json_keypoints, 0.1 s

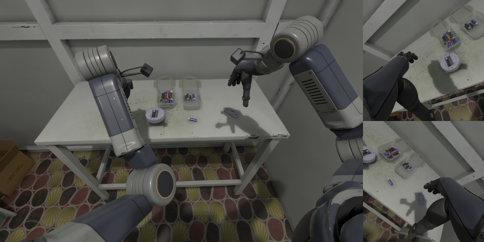R 520 -284 269, 0 0 -100, 100 0 0, 96, tips 15 -12 123, 21 106 124, 4 105 125, -13 107 122, -28 104 102. L 584 92 222, 0 0 -100, -100 0 0, 96, tips 15 36 107, 21 -130 107, 4 -130 108, -13 -131 105, -30 -123 86. Camera 113 -16 597, 68 -12 -72, -17 -98 0
{"right": {"points": [520.1, -284.7, 389.3, 461.8, -284.4, 269.5, 577.8, -284.4, 269.2], "thumb": [14.9, -12.0, 123.1], "index": [21.1, 105.6, 124.2], "middle": [3.9, 105.2, 125.3], "ring": [-12.6, 106.5, 121.7], "little": [-28.1, 104.3, 102.3]}, "left": {"points": [584.6, 91.4, 342.1, 526.4, 91.6, 222.2, 642.4, 91.6, 222.0], "thumb": [15.1, 35.9, 106.6], "index": [21.0, -129.7, 107.2], "middle": [3.9, -130.2, 108.3], "ring": [-12.7, -130.6, 104.9], "little": [-30.2, -123.0, 85.9]}}

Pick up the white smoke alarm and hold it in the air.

{"right": {"points": [519.9, -284.6, 389.3, 469.6, -284.5, 269.4, 570.1, -284.4, 269.3], "index": [16.5, 105.6, 124.2], "middle": [4.9, 53.9, 98.8], "ring": [-11.5, 52.7, 102.3], "little": [-24.1, 65.1, 103.8]}, "left": {"thumb": [14.5, 35.8, 107.0], "middle": [3.9, -130.2, 108.2], "ring": [-12.6, -130.9, 104.7], "little": [-30.8, -124.5, 83.8]}}
